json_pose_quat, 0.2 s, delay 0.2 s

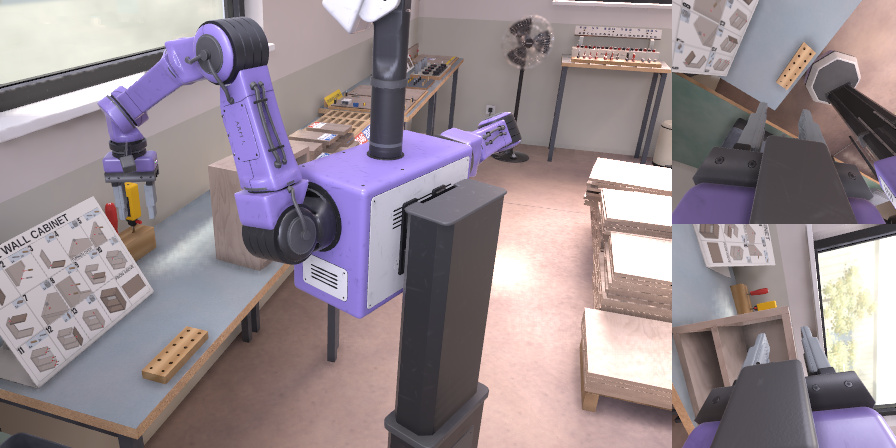R 509 -242 1092, 76 65 -1, 1 0 100, 47. L 461 281 1171, 0 0 -100, -67 -74 0, 47. Base. Camera -581 837 1663, 61 -68 -42, -74 -67 1
{"right": {"position": [0.509, -0.242, 1.092], "rotation": [0.293, 0.300, 0.645, 0.639], "gripper": 0.047}, "left": {"position": [0.461, 0.281, 1.171], "rotation": [0.002, 0.934, -0.358, -0.001], "gripper": 0.047}, "base": [0.000, 0.000, 0.000]}

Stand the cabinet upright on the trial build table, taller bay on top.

{"done": true}
